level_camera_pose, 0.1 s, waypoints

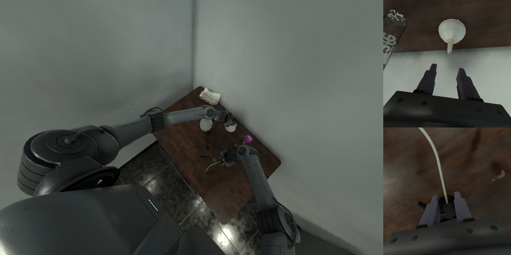R 207 898 104, -10 99 -4, -38 0 93, 32. L 283 804 364, 64 75 19, -29 0 96, 44. Base. Camera 1732, 0 93 36, 100 0 0
R552724276490599496462500593032 L571701341564575519471500596044 B500500500

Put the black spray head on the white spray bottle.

R552724276490599497463499593027 L571701341564574519471501596044
